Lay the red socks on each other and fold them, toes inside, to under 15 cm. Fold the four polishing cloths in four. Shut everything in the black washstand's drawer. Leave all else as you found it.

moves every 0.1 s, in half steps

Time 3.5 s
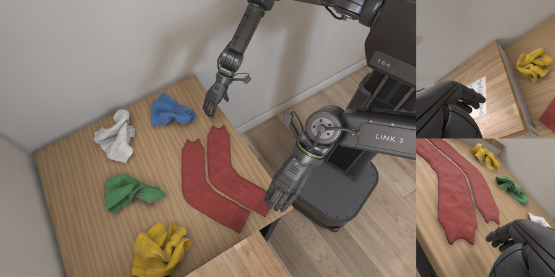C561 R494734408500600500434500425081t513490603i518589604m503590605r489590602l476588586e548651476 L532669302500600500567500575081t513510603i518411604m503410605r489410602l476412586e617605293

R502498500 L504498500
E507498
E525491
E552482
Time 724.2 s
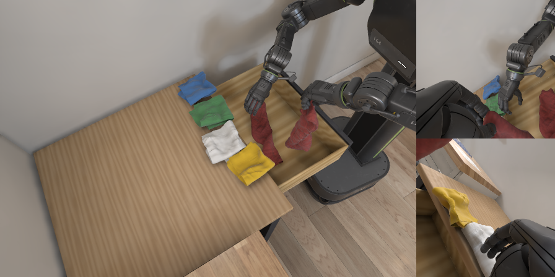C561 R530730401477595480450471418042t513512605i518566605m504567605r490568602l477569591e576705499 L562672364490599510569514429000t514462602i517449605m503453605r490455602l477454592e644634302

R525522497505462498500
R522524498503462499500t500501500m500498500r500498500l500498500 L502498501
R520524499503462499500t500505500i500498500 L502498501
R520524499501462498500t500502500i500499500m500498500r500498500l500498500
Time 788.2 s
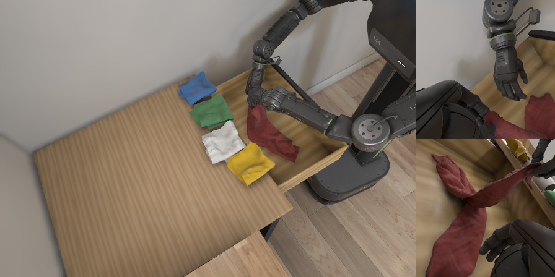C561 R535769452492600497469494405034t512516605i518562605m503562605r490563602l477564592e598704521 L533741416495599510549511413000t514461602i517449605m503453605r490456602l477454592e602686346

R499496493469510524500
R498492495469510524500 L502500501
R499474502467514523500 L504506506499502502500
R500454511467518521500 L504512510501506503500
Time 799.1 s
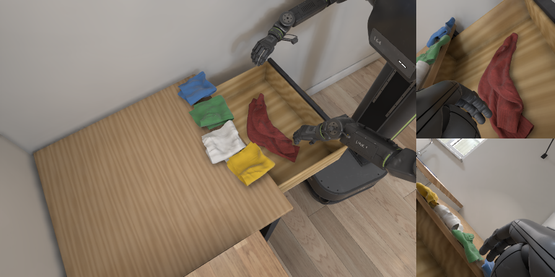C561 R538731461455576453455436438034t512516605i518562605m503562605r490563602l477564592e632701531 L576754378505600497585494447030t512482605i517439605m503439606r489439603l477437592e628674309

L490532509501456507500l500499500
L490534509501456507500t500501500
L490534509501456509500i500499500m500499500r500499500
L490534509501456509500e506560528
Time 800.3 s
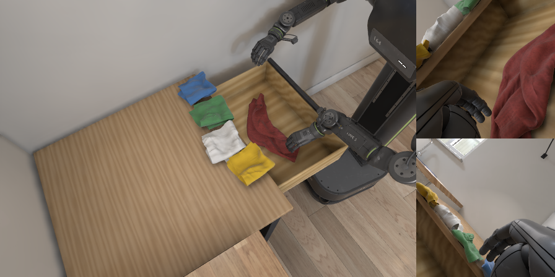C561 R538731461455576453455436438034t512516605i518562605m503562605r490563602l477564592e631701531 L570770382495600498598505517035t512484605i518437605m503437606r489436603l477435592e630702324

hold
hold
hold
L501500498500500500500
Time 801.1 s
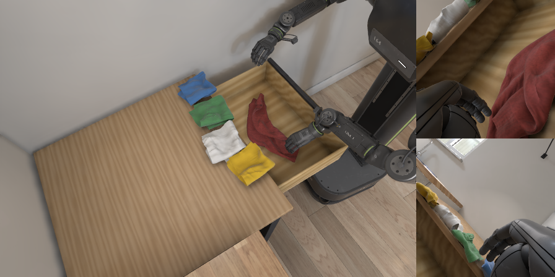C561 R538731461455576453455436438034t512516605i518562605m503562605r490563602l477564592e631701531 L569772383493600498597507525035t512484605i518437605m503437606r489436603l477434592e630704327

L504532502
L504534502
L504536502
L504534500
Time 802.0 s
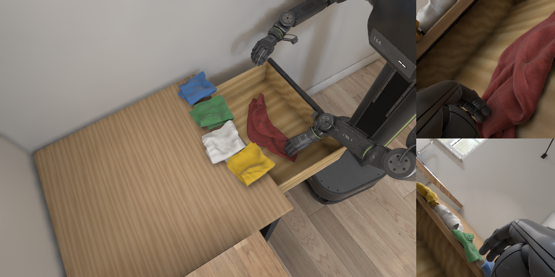C561 R538731461455576453455436438034t512516605i518562605m503562605r490563602l477564592e631701531 L570780383493600498597507525035t512484605i518437605m503437606r489436603l477434592e632708330

Lt501497500i500503500m500504500r500504500l500503500
Lt501496500i500502500m500502500r500506500l500507500
Lt501489498i500505499m500503499r500506500
L500500500t500498500i500501500r500502500l500503500
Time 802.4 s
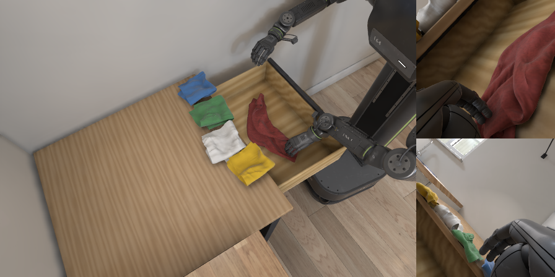C561 R538731461455576453455436438034t512516605i518562605m503562605r490563602l477564592e631701531 L570780383493600498597507525028t513480604i518439605m503439605r489441603l477440592e632708330

Lt500494498i500504499m500503499r500504500l500504500
Lt500502501i500501501m500502501l500502500
Lt500498500i500504500m500504500l500502500
Lt500500501i500504500m500504500
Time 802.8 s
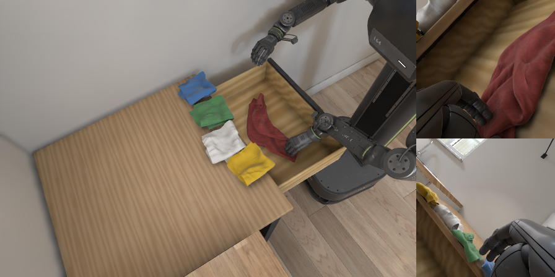C561 R538731461455576453455436438034t512516605i518562605m503562605r490563602l477564592e631701531 L569781383493600498597507525023t513477604i517442605m503442605r489445603l477443592e632708330

Lt500494499m500502499r500503500l500503500
Lt500500501m500502500r500500499l500501500
Lt500496499i500502500r500504500l500504500
Lt501490497i500506499m500503500l500504500
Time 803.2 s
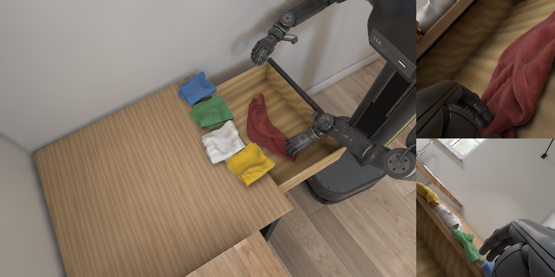C561 R538731461455576453455436438034t512516605i518562605m503562605r490563602l477564592e631701531 L569781383493600498597507525015t513474604i517446605m503446605r489447602l477446592e632708330

Lt502482493i500510497m500505498r500504500l500504500
Lt501483494i500509497m500505498l500503500
L503500499t501489496i500506498m500505499r500502500l500502500
Lr500502500l500502500
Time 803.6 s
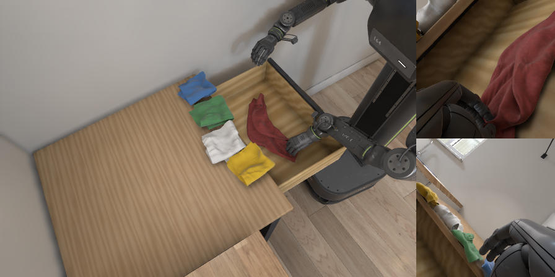C561 R538731461455576453455436438034t512516605i518562605m503562605r490563602l477564592e631701531 L569781383493600498597507525000t514462601i518451604m503451604r489451602l477450592e632708330

Lt501492497i499507498m500503500r500502500l500502500
L501500498t501491496i499508497r500503500l500502500
Li499509497m500503499l500502500
Lt501490496r500502500l500502500
hold
Li500510497m500503499r500501500
Ll500501500
L503496499t501490496r500501500
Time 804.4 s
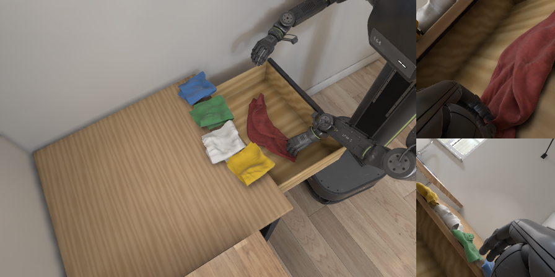C561 R538731461455576453455436438034t512516605i518562605m503562605r490563602l477564592e631701531 L569781383493600498597507525000t514462601i518451605m503453604r489455602l477453592e632708330

L503482499t501489495m501503499r500501500l500501500
L503464497i499510496e494482484
L502448494i499511496r500501500l500501500
L502442494m500503499
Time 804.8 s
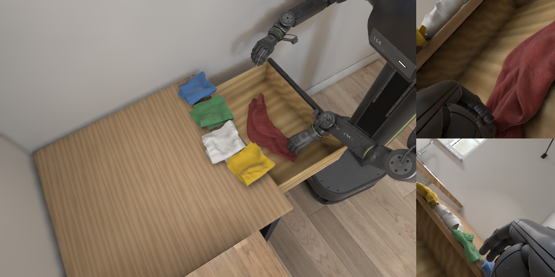C561 R538731461455576453455436438034t512516605i518562605m503562605r490563602l477564592e631701531 L569776383493600498597507525000t514462601i517451605m504453604r489456602l477454592e631706328

L499440493501502498500
L494440493501504498500t501488495
L492440494502506496500m500503499
L490440494500506496500e484466480
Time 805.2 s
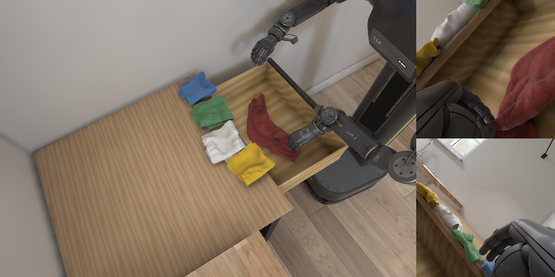C561 R538731461455576453455436438034t512516605i518562605m503562605r490563602l477564592e631701531 L568766382494600499597506523000t514462602i517451605m503453604r489456602l477455592e630702324

L489440495500506496500m500504499r500501500l500501500e482466482
L489442495502506496500i499512496e484466482
L493458497t501487494
Lr500501500
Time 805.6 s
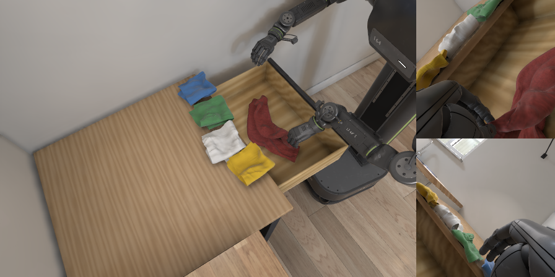C561 R538731461455576453455436438034t512516605i518562605m503562605r490563602l477564592e631701531 L567758381496600499598504520000t513463602i517451605m503454604r489457602l477455592e628697322

Lm500504498l500501500
Li500512495
hold
hold
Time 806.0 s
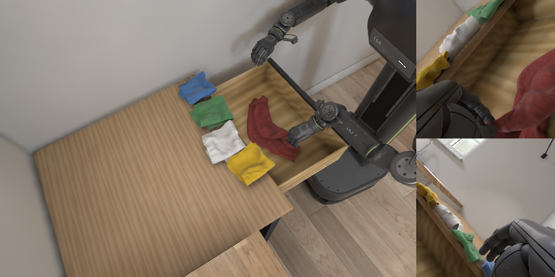C561 R538731461455576453455436438034t512516605i518562605m503562605r490563602l477564592e631701531 L566757381496600500598504520000t513463602i517451605m503455604r489458602l477456592e628697321

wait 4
L508512501501504492500
L516522504503508482500
L521530507504512476500
L522534509503512471500
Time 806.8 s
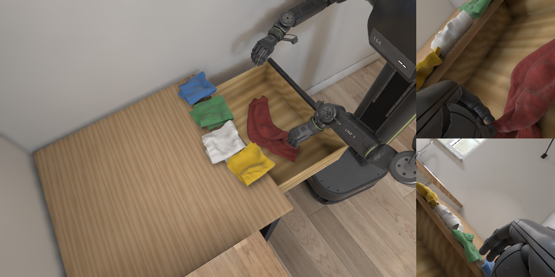C561 R538731461455576453455436438034t512516605i518562605m503562605r490563602l477564592e631701531 L568759382502600500598498517000t513463602i517451605m503455604r489458602l477456592e627696321

L524534510503512471500
L523536507503512471500
L516534502505512472500
L507532494504510474500
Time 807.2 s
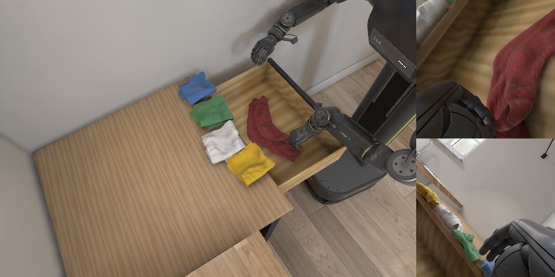C561 R538731461455576453455436438034t512516605i518562605m503562605r490563602l477564592e631701531 L572766383520598502598480510000t513463602i517451605m503455604r489458602l477456592e626697323

L501530487504508476500
L498530484502506475500
L496530483502506475500
L495528485501506477500e476492516
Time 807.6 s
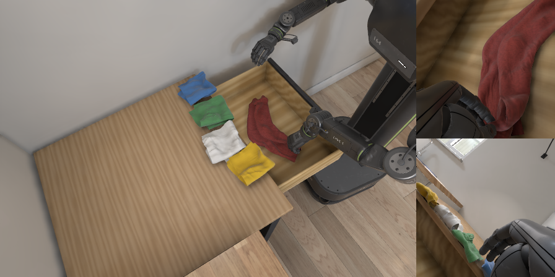C561 R538731461455576453455436438034t512516605i518562605m503562605r490563602l477564592e631701531 L572771381533594502594467505000t513463602i517451605m503455604r489458602l477456592e623696325

L496520488501504483500
hold
hold
hold
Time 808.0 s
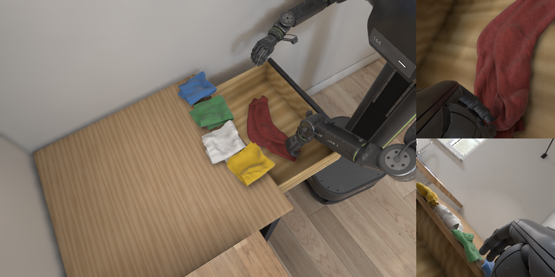C561 R538731461455576453455436438034t512516605i518562605m503562605r490563602l477564592e632701531 L572774380540591501591460504000t513463602i517451605m503455604r489458602l477456592e621695326

hold
hold
L494502489500500494500
L485504479501500487500
L480504470502500484500
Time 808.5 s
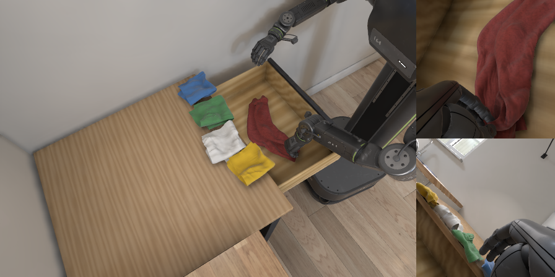C561 R538731461455576453455436438034t512516605i518562605m503562605r490563602l477564592e632701531 L571774378543590501590457504000t513463602i517451605m503455604r489458602l477456592e620695326

L477506467501500483500
L476508469501500483500
L475512470501500483500
L475516472502500486500
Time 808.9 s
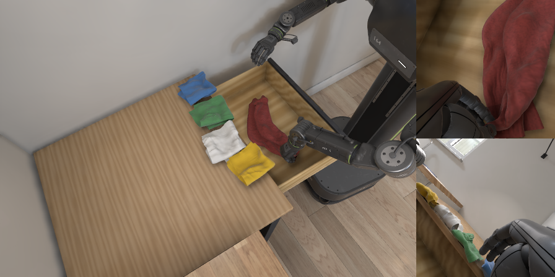C561 R538731461455576453455436438034t512516605i518562605m503562605r490563602l477564592e632701531 L568775374551586502586449503000t513463602i517451605m503455604r489458602l477456592e617694329

L476516475502500486500
L484512482
L491506490
hold
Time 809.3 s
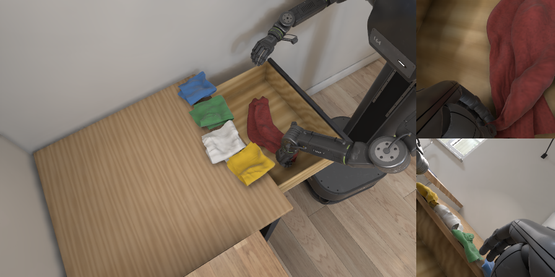C561 R538731461455576453455436438034t512516605i518562605m503562605r490563602l477564592e632701531 L564777370557582503582443503000t513463602i517451605m503455604r489458602l477456592e615695332

hold
hold
hold
L508502508
L514504514i500512496m501503499
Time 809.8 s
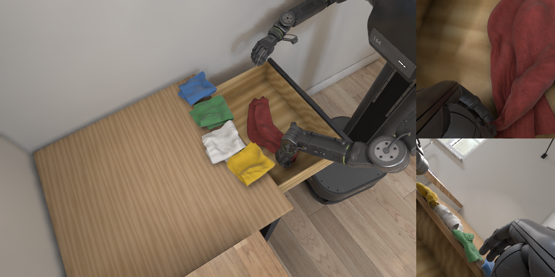C561 R538731461455576453455436438034t512516605i518562605m503562605r490563602l477564592e632701531 L564778370557582503582443503000t513463602i517451605m503455604r489458602l477456592e615695332

L515504515t501494498i500506498m501499500r500495500l499495501
Lt500509501i500495500m500490501r500490500l499489501
Lt499519502i500488500m500485501r500482500l500483500
Lt499521502i500486500m500486501r500486500
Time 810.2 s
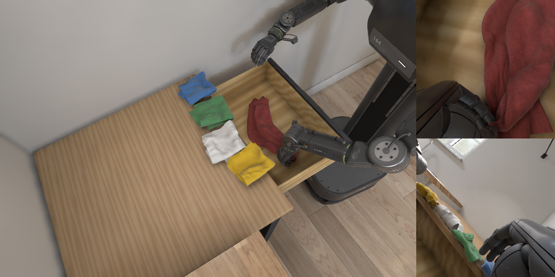C561 R538731461455576453455436438034t512516605i518562605m503562605r490563602l477564592e632701531 L566778372557582503582443503009t513469603i518448605m503447605r489448602l476447593e615695333

Li500490500r500489500
Lt500506501i500496500l501495499
Lr500498500
hold
Ll500499500
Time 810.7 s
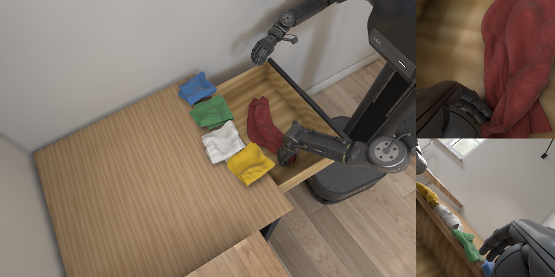C561 R538731461455576453455436438034t512516605i518562605m503562605r490563602l477564592e632701531 L566778372557582503582443503032t513483605i518438605m503439606r489438602l477436591e615695333

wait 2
L491478501498498510500
L480456501499496519500
L472438499497494527500
L470434505499494530500e504470469
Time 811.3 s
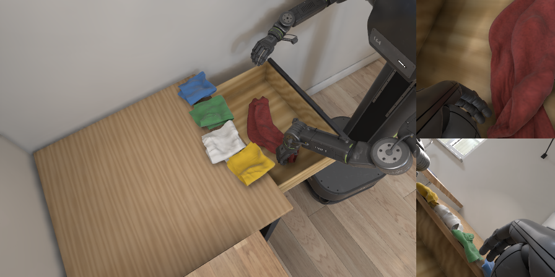C561 R538731461455576453455436438034t512516605i518562605m503562605r490563602l477564592e632701531 L563773372551586503586449505032t513483605i518438605m503439606r489438602l477436591e616693330

L468448526497490533500e497480486
L469464550497486533500
L470478568496482535500
L470484578496480535500
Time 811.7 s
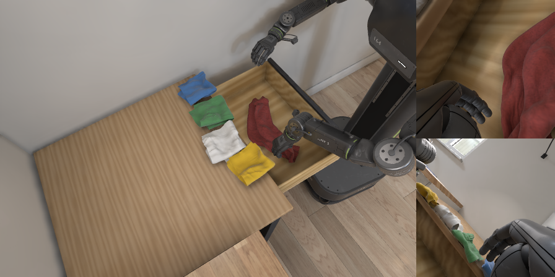C561 R538731461455576453455436438034t512516605i518562605m503562605r490563602l477564592e632701531 L557767378534594504593466512032t513483605i518438605m503439606r489438602l477436591e615692329

L471486581494478536500
L472486577494480534500
L481490557496486526500
L489494532
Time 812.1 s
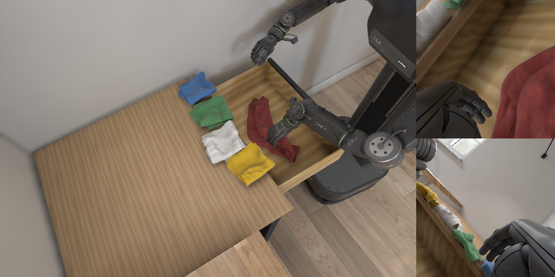C561 R538731462455576453455436438034t512516605i518562605m503562605r490563602l477564592e631701531 L552765390517599503596483523032t513483605i518438605m503439606r489438602l477436591e612696337

hold
L501498503501498503500
hold
hold
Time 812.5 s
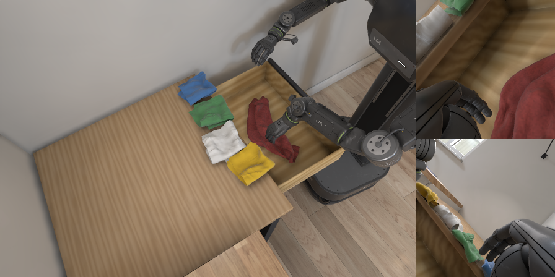C561 R538731461455576453455436438034t512516605i518562605m503562605r490563602l477564592e631701531 L551765392513599503596486524032t513483605i518438605m503439606r489438602l477436591e612696338

L490506524499496508500e489506528
L477514549496490516500e481514557
L468520571493486521500
L467520575493486523500
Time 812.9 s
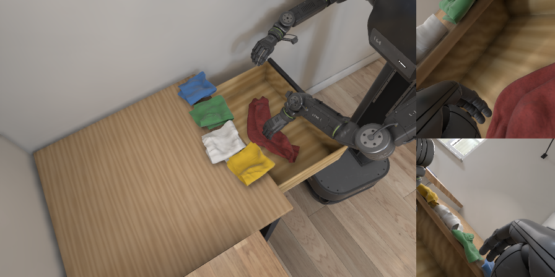C561 R538731462455576453455436438034t512516605i518562605m503562605r490563602l477564592e632701531 L547767399506600502595494530032t513483605i518438605m503439606r489438602l477436591e610698345

L476514557495490517500
hold
hold
hold
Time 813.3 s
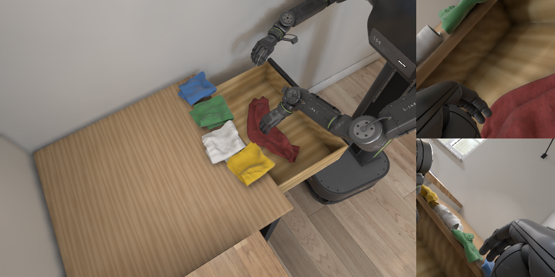C561 R538731461455576453455436438034t512516605i518562605m503562605r490563602l477564592e631701531 L544769405500600500594500533032t513483605i518438605m503439606r489438602l477436591e609701353

hold
L502498501
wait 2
L502514501498500504500
L500530504497500507500
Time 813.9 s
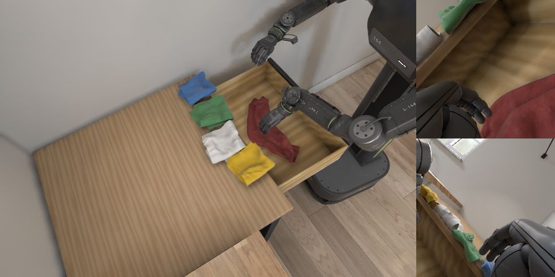C561 R538731461455576453455436438034t512516605i518562605m503562605r490563602l477564592e632701531 L544770405499600500594501533032t513483605i518438605m503439606r489438602l477436591e609701354

L500544506495500511500
L498548506496500514500
L500550506496500514500
L500546506497500512500e520532534
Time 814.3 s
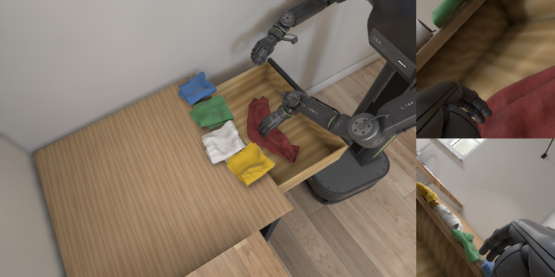C561 R538731462455576453455436438034t512516605i518562605m503562605r490563602l477564592e632701531 L543778406493600497594508533032t513483605i518438605m503439606r489438602l477436591e610705358

L500534504e517526527
hold
hold
L503502499499500502500
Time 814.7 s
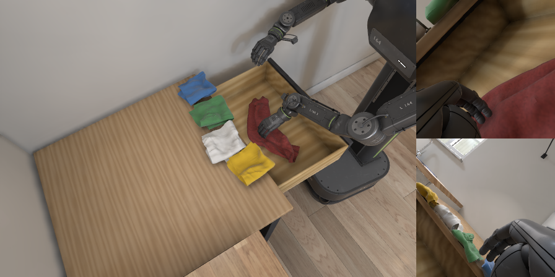C561 R538731462455576453455436438034t512516605i518562605m503562605r490563602l477564592e631701531 L543781407491600497594510533032t513483605i518438605m503439606r489438602l477436591e613708361

hold
hold
Lt500496500i500503500m500503500r500503500l500503500
Lt500494499m500502500r500506500l500506500
Lt501486497i500507499m500504499r500506500l500506500
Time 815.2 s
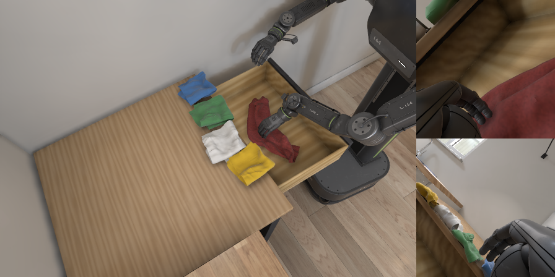C561 R538731462455576453455436438034t512516605i518562605m503562605r490563602l477564592e631701531 L543781407490599496594510533028t513480605i518440605m503440606r489440602l477439591e613708361

Lt501479493i500511497m500506498r500506500l500506500
Lt501482494m500506498
Lt501487496i500507498m500505499r500503500l500503500
Li500504499m500504499r500503500l500503500
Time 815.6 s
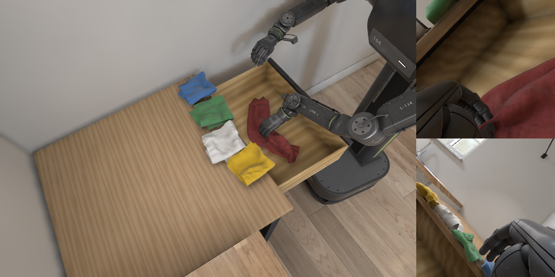C561 R538731462455576453455436438034t512516605i518562605m503562605r490563602l477564592e631701531 L543781407490599496594510533002t514462600i518449603m503446604r489446602l477445592e613708361

Li499505499
Lt501494498i499506499m500503500r500503500l500503500
Li499507499m500503500
Lt501492497i500507498m500503500r500503500l500503500
Li500508498m500504500
Lt501491496m500504499r500502500l500502500
Lt501490496i500509497r500502500l500502500
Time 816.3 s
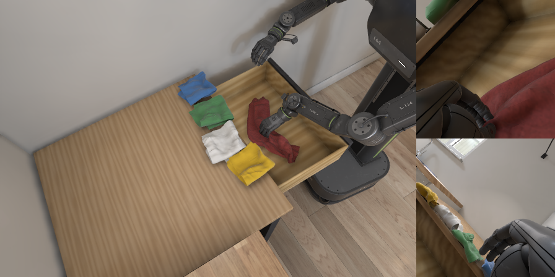C561 R538731462455576453455436438034t512516605i518562605m503562605r490563602l477564592e631701531 L543781407490599496594510533000t514462601i518450605m503451604r489452602l477450592e613708361

Lr500502500l500502500
Lm500504499
Lt501489496i499510497
L501496498r500501500l500501500
L497490497t501489495
L492482492t501488495i500511496m501505498r500502500l500502500e500500494
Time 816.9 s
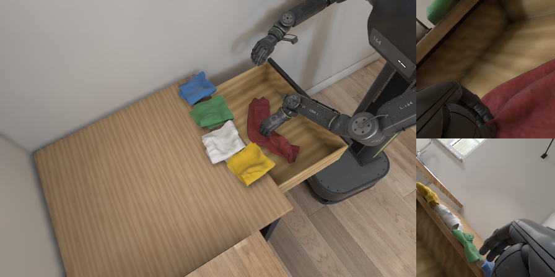C561 R538731462455576453455436438034t512516605i518562605m503562605r490563602l477564592e631701531 L543780406490599496594510533000t514462602i517449605m503451605r489454602l477452592e613708361

L489474491e503502493
L488474488e504502491
L490478492i499512496
Lt501488494
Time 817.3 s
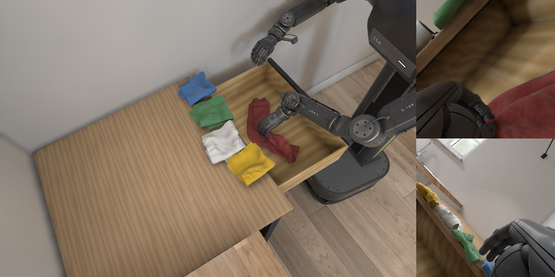C561 R538731461455576453455436438034t512516605i518562605m503562605r490563602l477564592e631701531 L541777405490599496594510533000t514462602i518450605m504452605r489455602l477454592e613708360

Lr500501500
Lm500505498l500501500
Lt501487494
hold
L499500497
L480504492503500493500
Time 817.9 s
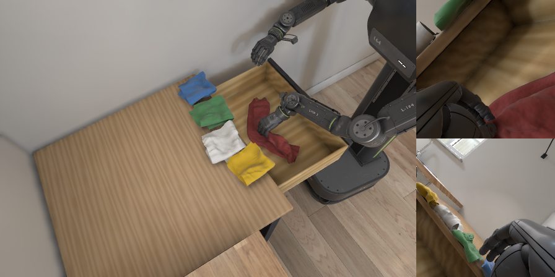C561 R538731461455576453455436438034t512516605i518562605m503562605r490563602l477564592e631701531 L540777405490599496594510533000t514462602i518450605m504452605r489456602l477455591e613708359

L462508487505500487500
L460510488506500485500
L467514491505500489500
L477518493503500493500
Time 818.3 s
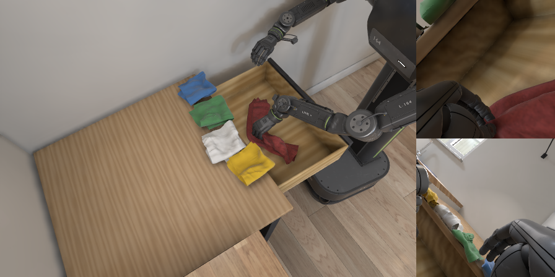C561 R538731462455576453455436438034t512516605i518562605m503562605r490563602l477564592e631701531 L535778403497600499594503533000t514462602i518450605m504452605r489456602l477455591e610706363

L483518493502500494500t501487494
L491512496t500495497i499506497m500501499r500496500l500496501
Lt499509501i499497499m500493500r500490500l499490501
L500502500t499519502i500490500m500488500r500487500l500487500
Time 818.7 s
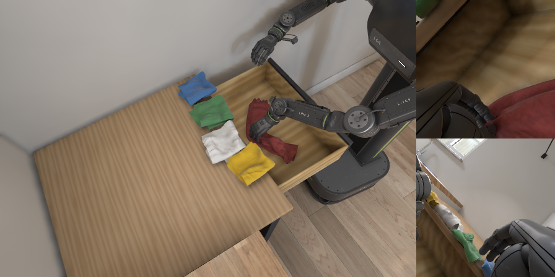C561 R538731462455576453455436438034t512516605i518562605m503562605r490563602l477564592e631701531 L533781403500600500594500533003t513465602i517449604m504449604r489450602l476449592e609705367

Lt499520503i500489501m500488501l501487500
Lr500491500
Lt500506500l501495500
Lt500501500
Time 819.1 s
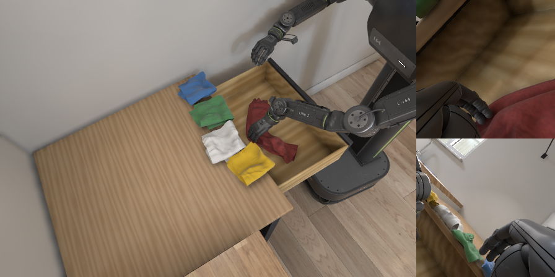C561 R538731462455576453455436438034t512516605i518562605m503562605r490563602l477564592e631701531 L533781403500600500594500533030t512482605i518439606m503439605r489440602l477438592e609705367

hold
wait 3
L504476495500504500500
L508456492500508500500
L510438491500510500500
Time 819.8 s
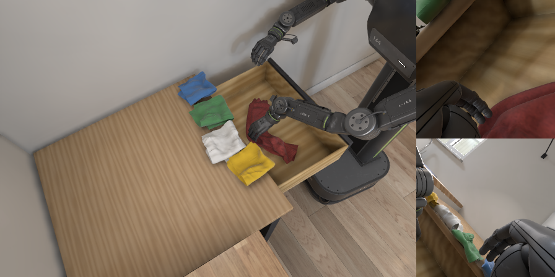C561 R538731462455576453455436438034t512516605i518562605m503562605r490563602l477564592e631701531 L533777402500600500595500531030t512482605i518439606m503439605r489439602l477438592e609705364

L512434488500514500500e496480438
L523440481500520500500e503480425
L535450473500528500500e510480413
L544458466500534500500
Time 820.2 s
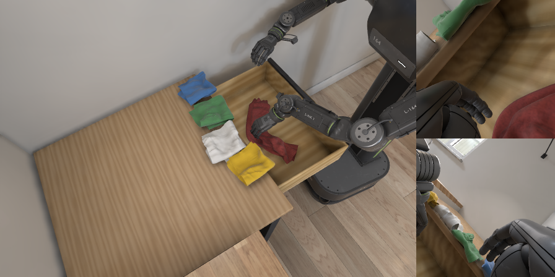C561 R538731462455576453455436438034t512516605i518562605m503562605r490563602l477564592e631701531 L537768399499600500598501520030t512482605i518439606m503439605r489439602l477438592e610702353

L549462464500536500500
L550464462501538498500
L552464463501538498500
L552464463501538498500
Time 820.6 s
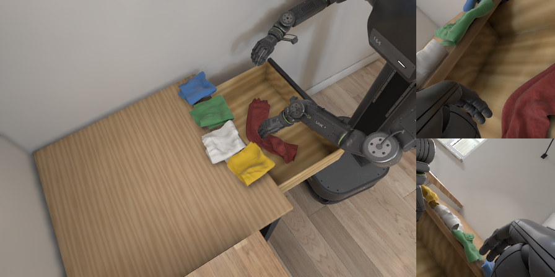C561 R538731461455576453455436438034t512516605i518562605m503562605r490563602l477564592e631701531 L544763394500600500600500499030t512482605i518439606m503439605r489439602l477438592e614699338

L552464463500538500500
L558470459500538500500
L563478457500540500500e540460425
L568484457501540498500
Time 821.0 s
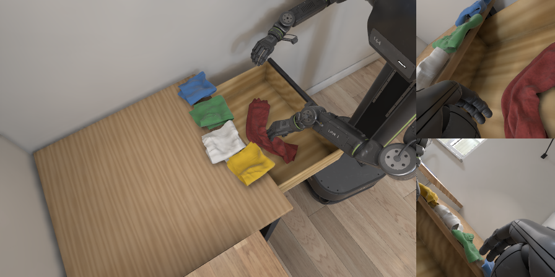C561 R538731461455576453455436438034t512516605i518562605m503562605r490563602l477564592e631701531 L553758388499600499598501478030t512482605i518439606m503439605r489439602l477438592e620694326

L570488457501538498500
L572488456501538498500
L572488456501538498500
L572488456501538498500
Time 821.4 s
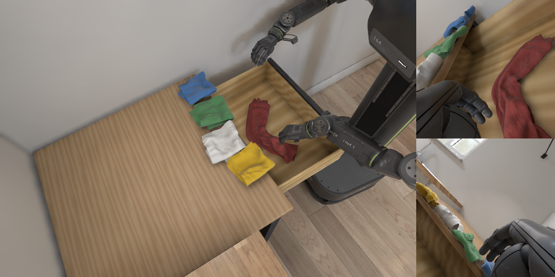C561 R538731461455576453455436438034t512516605i518562605m503562605r490563602l477564592e632701531 L563756382500600500592500461030t512482605i518439606m503439605r489439602l477438592e627688316

L567488458500536500500
L550492469502526501500
hold
hold
